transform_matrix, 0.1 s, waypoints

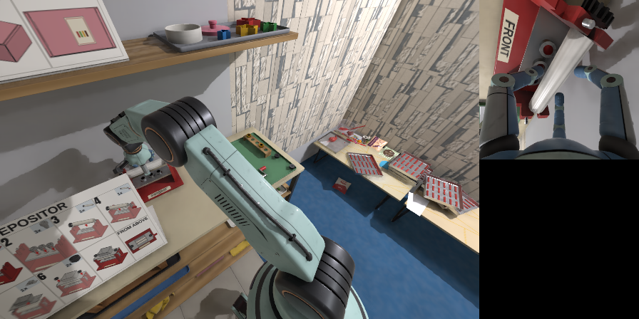R 685 100 965, 32 -4 -94, 93 -17 33, 55, tips 0 -36 147, 31 18 147, -30 18 146. Base. Camera 29 154 1543, 49 -48 -73, -69 -72 0
matrix: 0.175 0.930 0.325 0.685 0.985 -0.170 -0.044 0.100 0.014 0.327 -0.945 0.965; gripper: 0.055; thumb: 0.000 -0.036 0.147; index: 0.031 0.018 0.147; middle: -0.030 0.018 0.146
base: 0.000 0.000 0.000

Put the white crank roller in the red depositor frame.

matrix: 0.175 0.930 0.325 0.668 0.985 -0.170 -0.044 0.096 0.014 0.327 -0.945 0.992; gripper: 0.061; thumb: 0.000 -0.039 0.147; index: 0.033 0.020 0.147; middle: -0.033 0.019 0.146
